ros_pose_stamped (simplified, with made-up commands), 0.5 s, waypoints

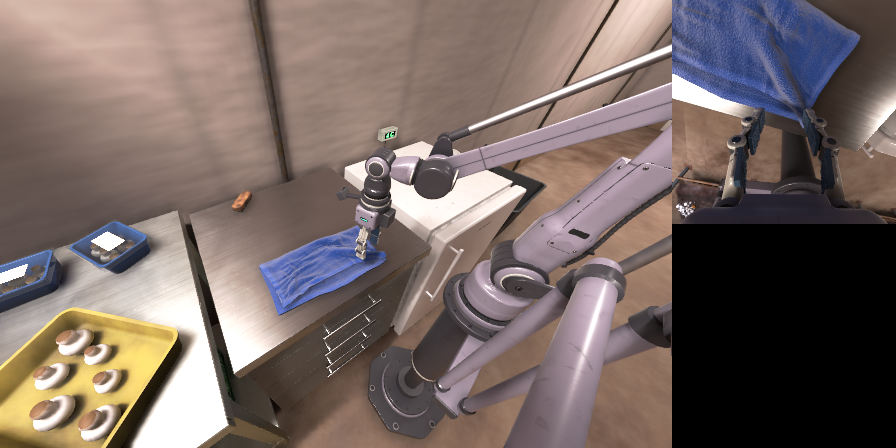R 280 89 75, 0 0 -100, 13 -99 0, 52. Camera 59 422 521, 52 -51 -69, -70 -72 0
pose: {position: {x: 0.2797, y: 0.0893, z: 0.0746}, orientation: {x: -0.998, y: -0.065, z: -0.002, w: 0.002}}
gripper: {position: 0.0517}

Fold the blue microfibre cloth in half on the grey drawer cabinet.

pose: {position: {x: 0.2558, y: 0.0599, z: 0.0641}, orientation: {x: -0.970, y: -0.243, z: -0.001, w: 0.000}}
